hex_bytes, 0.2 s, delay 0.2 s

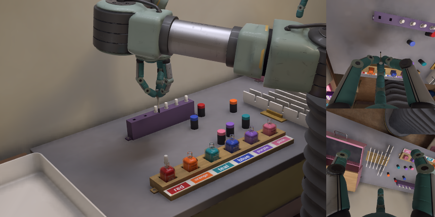R 414 316 1236, 0 100 0, -92 0 -40, 142, tips 0 -82 147, 71 41 147, -71 41 147. L -44 456 1127, 0 100 0, 26 0 97, 4, tips 0 11 145, 8 -5 145, -8 -4 145. Base. Camera 616, -3 41 91, 100 6 0

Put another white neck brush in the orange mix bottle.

800800800800800800000800800800800800800800800800678630820800800800FFF800800800800800800800800800800800800
